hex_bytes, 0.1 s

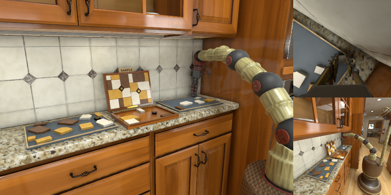R 357 316 1432, -9 99 5, 42 -1 91, 26. Base. Camera 351, 0 23 97, 100 2 0

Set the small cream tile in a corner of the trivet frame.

7FC7FD7FB80680B801D31800800800
